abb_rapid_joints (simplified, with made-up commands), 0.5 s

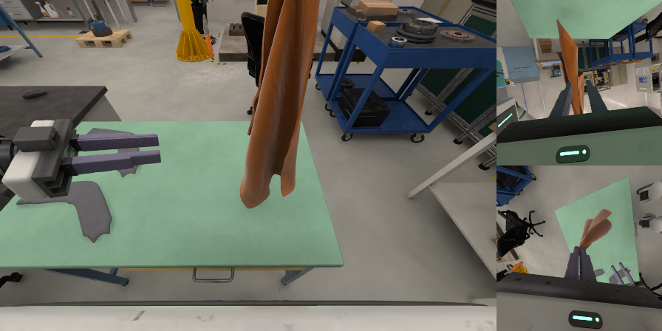R joints 144 13 -92 71 -62 105 -2, 436 -47 713, 38 0 -93, -83 44 -34, 4. L joints 86 98 -96 129 160 -37 97, 382 179 458, 36 -90 -25, 93 37 0, 35. Torso joints 396. Base. Head 0 52. Camera 146 0 704, 62 0 -78, 0 -100 0
T_ROB_R: MoveAbsJ [144.1,12.9,-91.5,70.9,-61.8,105.1,-2.5], v10, fine, tool0;
T_ROB_R: g_MoveTo 3.9;
T_ROB_L: MoveAbsJ [86.2,98.0,-95.8,129.3,160.5,-36.5,96.6], v10, fine, tool0;
T_ROB_L: g_MoveTo 35.0;
Set_torso [395.5];
Set_base [0.0,0.0,0.0];
Set_head [-0.1,51.5];

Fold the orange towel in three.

T_ROB_R: MoveAbsJ [144.1,12.9,-91.5,70.9,-61.8,105.1,-2.6], v10, fine, tool0;
T_ROB_R: g_MoveTo 4.2;
Set_base [-0.1,0.1,0.0];
Set_head [-0.2,51.5];
